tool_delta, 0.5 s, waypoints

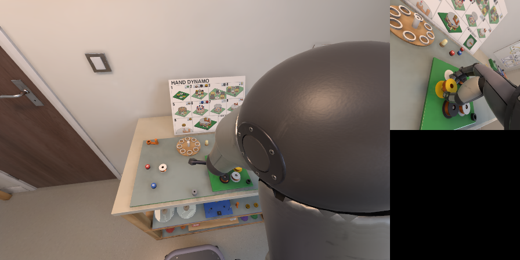R 95 491 292, 0 100 0, 42 0 91, 29, tips 12 19 104, 20 60 105, 5 60 105, -8 36 47. Base. Camera 545, 0 69 72, 100 0 0

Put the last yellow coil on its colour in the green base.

R501498506500500500486t501508499i499496499m500496499r500500500 B500500500
